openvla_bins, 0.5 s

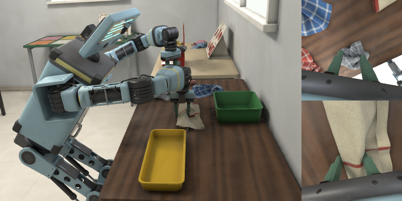R 155 69 1560, 5 93 37, 99 0 -13, 45. L 116 -160 1770, 6 93 36, -78 27 -56, 40. Base. Camera 645, -6 -93 -35

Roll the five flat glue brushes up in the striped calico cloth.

128 128 128 128 128 128 97 128 128 128 128 128 128 93 128 128 128
